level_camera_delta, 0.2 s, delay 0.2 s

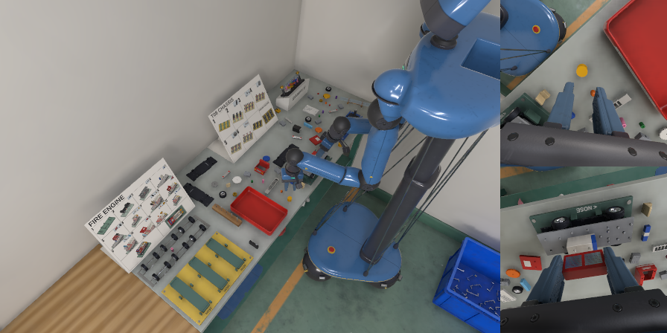R 356 1294 1130, -20 97 16, -61 0 -80, 55. L 189 1343 946, 1 100 0, -100 1 -5, 29. Base. Camera 1444, 0 78 62, 100 0 0

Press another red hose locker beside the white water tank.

R504499501500500501491 L504498501500500500500 B500499500
